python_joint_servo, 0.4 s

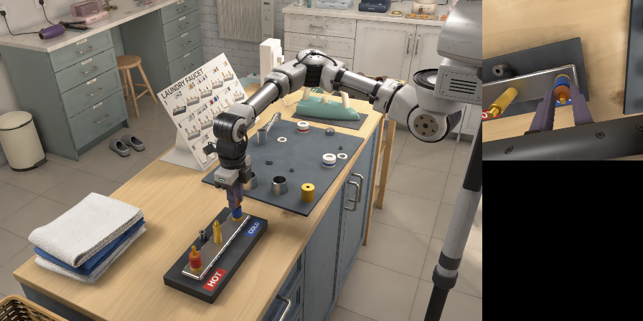R joints 9 102 -95 98 -79 84 84, 644 332 109, 0 -1 -100, 6 -100 1, 24. Torso joints 676. Base. Camera 106 1108 838, 46 -70 -54, -85 -52 -5
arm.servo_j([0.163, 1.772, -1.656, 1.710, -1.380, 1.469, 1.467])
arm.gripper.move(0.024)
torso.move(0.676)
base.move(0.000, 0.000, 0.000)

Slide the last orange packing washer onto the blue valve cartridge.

arm.servo_j([0.162, 1.762, -1.668, 1.713, -1.392, 1.457, 1.470])
arm.gripper.move(0.000)
